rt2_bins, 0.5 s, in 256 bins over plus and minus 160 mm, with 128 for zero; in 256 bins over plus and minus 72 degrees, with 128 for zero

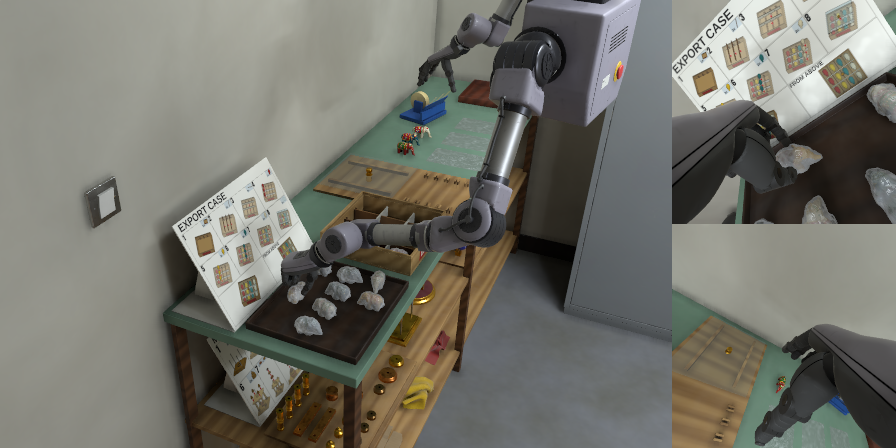R 507 -299 345, 0 0 -100, 100 0 0, 96, tips 15 -12 123, 26 105 124, 5 106 125, -16 106 122, -40 102 103. L 429 525 66, 12 3 -99, -97 -21 -12, 14, tips 13 -27 124, 22 -67 125, 5 -44 68, -11 -40 60, -27 -38 55. Base. Camera -467 1587 1081, 51 -69 -51, -81 -59 0

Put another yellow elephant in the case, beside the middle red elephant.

0 128 128 128 128 128 128 0 128 128 128 128 128 128 128 128 128 128 128 128 128 128 128 127 54 164 127 131 90 255 129 128 127 128 128 128 128 128 125 128 127 126 128 127 126 128 128 128
